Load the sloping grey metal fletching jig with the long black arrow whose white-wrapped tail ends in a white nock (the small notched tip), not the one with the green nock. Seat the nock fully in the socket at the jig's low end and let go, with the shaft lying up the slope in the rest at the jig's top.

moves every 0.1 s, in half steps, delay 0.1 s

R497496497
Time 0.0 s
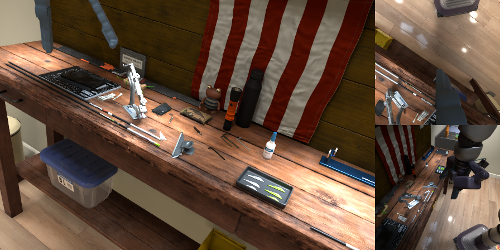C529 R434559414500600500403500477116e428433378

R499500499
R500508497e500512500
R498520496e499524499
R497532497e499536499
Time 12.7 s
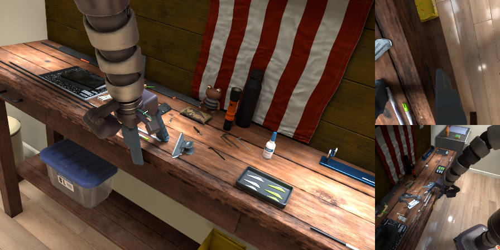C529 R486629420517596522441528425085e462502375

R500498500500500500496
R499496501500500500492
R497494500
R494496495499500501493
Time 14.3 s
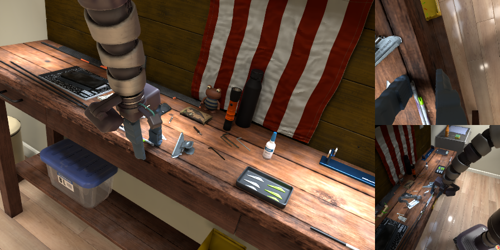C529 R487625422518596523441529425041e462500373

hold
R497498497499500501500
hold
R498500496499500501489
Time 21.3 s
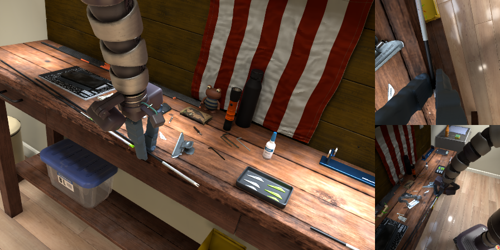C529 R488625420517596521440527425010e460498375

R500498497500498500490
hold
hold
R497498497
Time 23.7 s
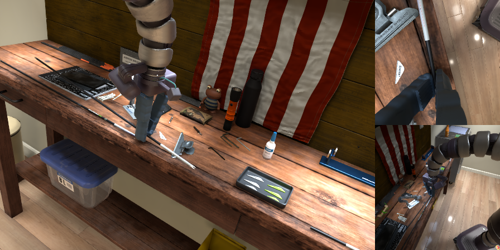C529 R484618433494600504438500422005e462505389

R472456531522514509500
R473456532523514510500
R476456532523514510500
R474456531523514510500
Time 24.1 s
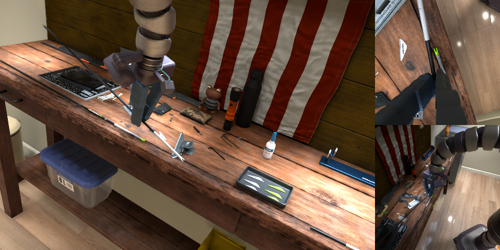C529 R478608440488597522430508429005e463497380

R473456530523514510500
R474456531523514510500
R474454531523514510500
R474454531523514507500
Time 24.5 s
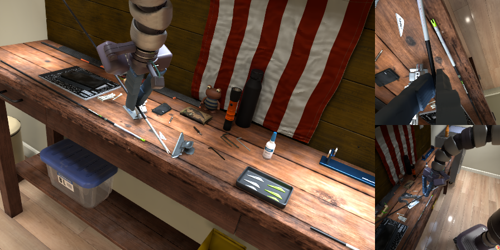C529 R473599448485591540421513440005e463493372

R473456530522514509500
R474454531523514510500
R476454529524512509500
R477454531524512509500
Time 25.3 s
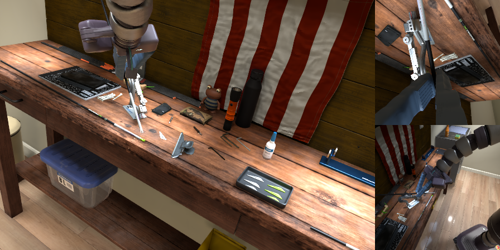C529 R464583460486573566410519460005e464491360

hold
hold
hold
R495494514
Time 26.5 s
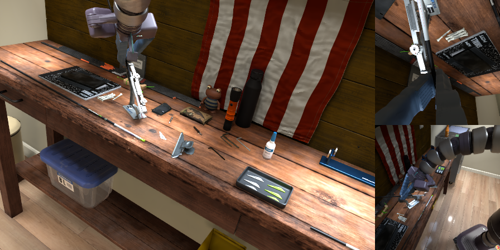C529 R460582484485574565410518460005e451497383

hold
hold
hold
R490490507
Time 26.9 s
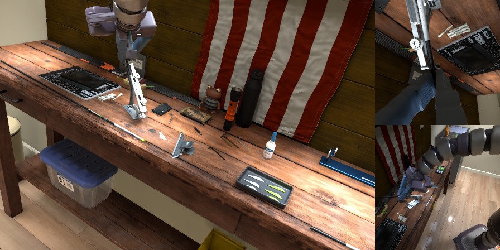C529 R460581485486574566410518460005e451497383

R484486515
R478484524
R479484526503500500500
R488496522504502501500
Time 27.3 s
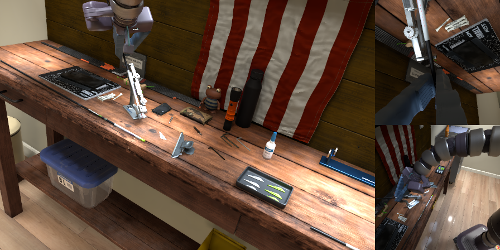C529 R456579490485574566410518460005e447497388

R501506514
R505508507
R503504503
hold
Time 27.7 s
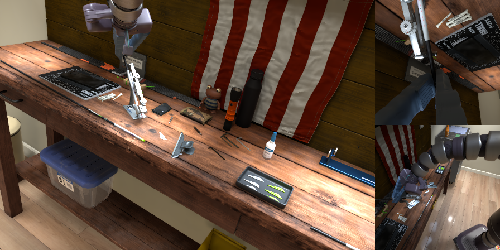C529 R457581493486573567410518461005e446500390

hold
hold
hold
R500496497
R500498494500498500500
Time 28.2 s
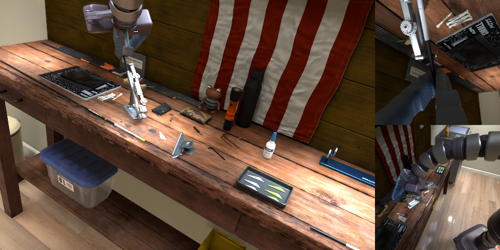C529 R457581493486573567410518461005e446500390

R501498493
R501500493
R500500494
R500500494
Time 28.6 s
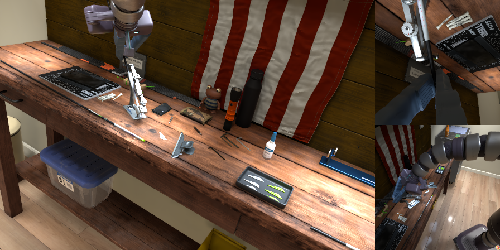C529 R457582492485573567410518460005e447501389

R503500494
R503500494
R500500494
R500500494
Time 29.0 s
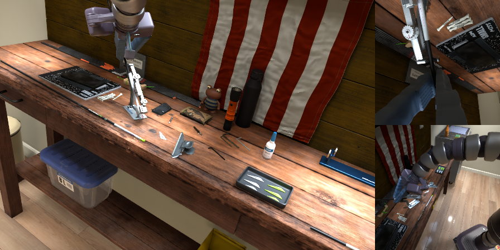C529 R458583492485573567410518460005e447501389

R501500493
R501500493
hold
hold
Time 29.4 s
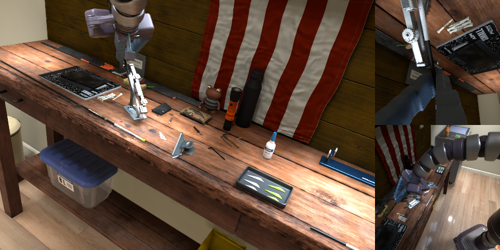C529 R458583491485573567410518460005e448501389

R500496497
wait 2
R501498499507510493500
R503498500512518484500
R499494499513522480500
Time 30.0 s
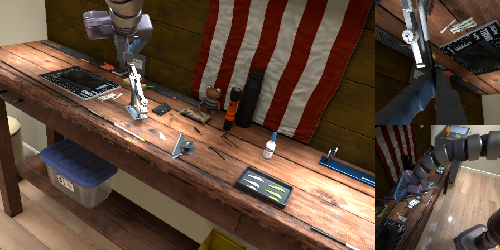C529 R459584491494570571409526467005e447499386

R499494499512522481500
R501494499512522481500
R504496498512522481500
R504498496510522480500
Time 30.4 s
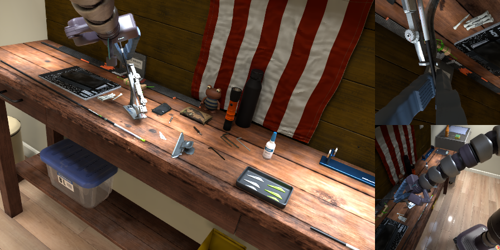C529 R459583492516562577410542485005e440495387

R507496495513524480500e426504533
R507496495513524480500
R506496497512524481500
R504496498512524481500
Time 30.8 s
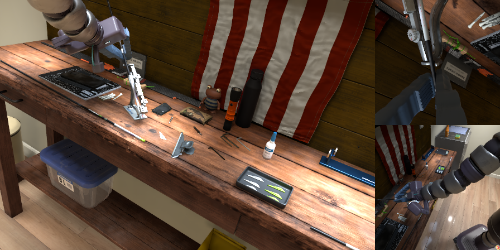C529 R461583492538550578418556505005e424497393

R503494500513522480500
R501494499513522480500
R503492497515522481500
R501496496509516487500
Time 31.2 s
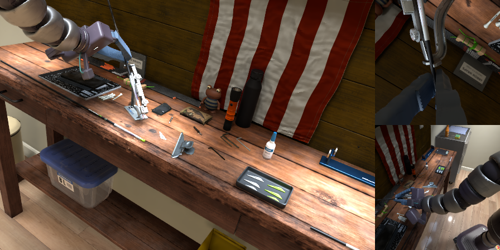C529 R462582492556535575429566523005e410505400

R498500496
R498500496
R498500496
R498500496
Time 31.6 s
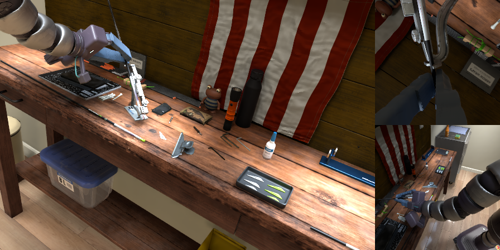C529 R462583491560533573431568526005e408508401

R498502496
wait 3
R498504496
R500506494
R500508494
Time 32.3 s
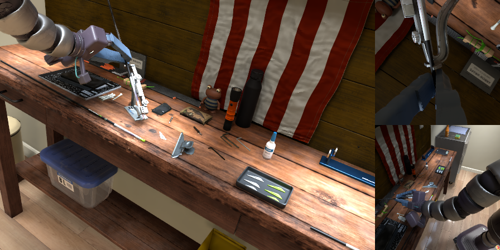C529 R463583490560532573432568526005e408508401

R500510494500500503500
hold
R499498499
hold
hold
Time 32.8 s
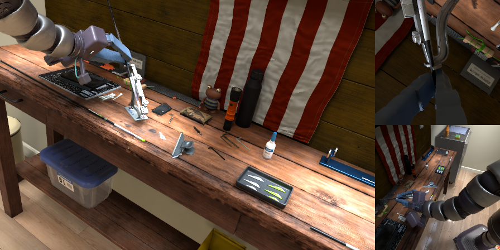C529 R463583490560533573431568526005e408508400

hold
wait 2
R497500500501500501524
hold
hold
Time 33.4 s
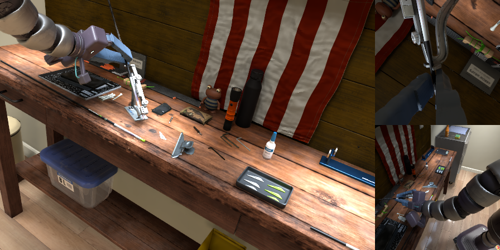C529 R463583491560533573431568526023e408508401

hold
R493494496
R485494489
R474490479
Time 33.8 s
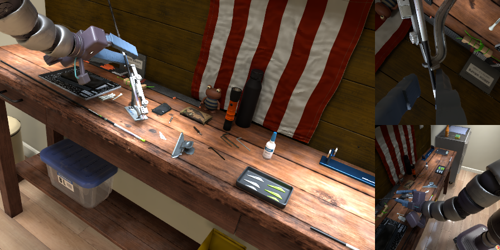C529 R461583490559533573431567526030e407507400

R464480462
R457474450
R454472450
R458476454
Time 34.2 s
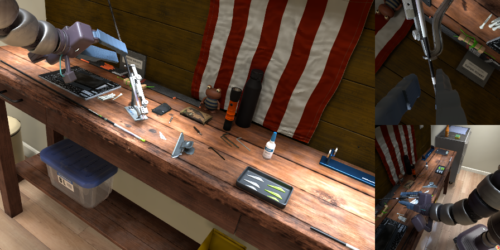C529 R454579482559533574431567526030e403503396

R466480463
R476486473
hold
hold
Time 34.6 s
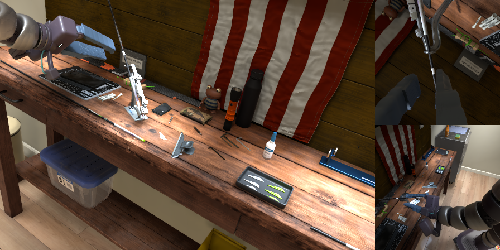C529 R447576475559533574431567526030e397498391

R501496499
hold
hold
hold
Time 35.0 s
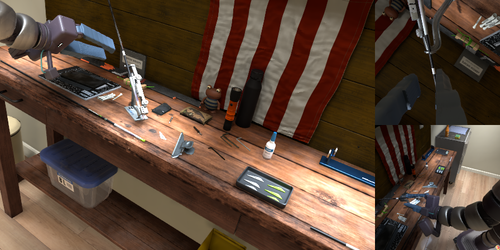C529 R448576475559533573431567526030e396497391

R500496497
hold
hold
hold
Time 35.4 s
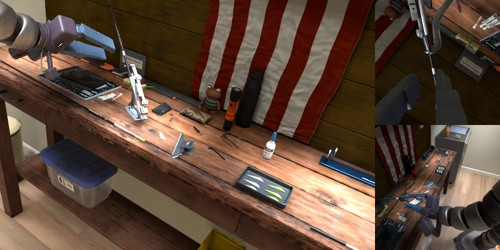C529 R448576475559533573431567526030e396497391

hold
hold
hold
hold
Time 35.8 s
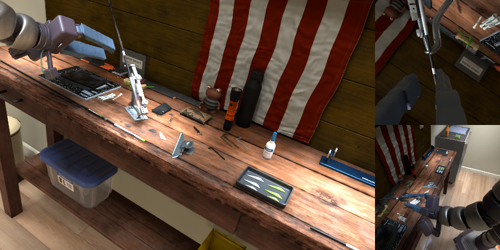C529 R448576475559533573431567526030e396497391

done
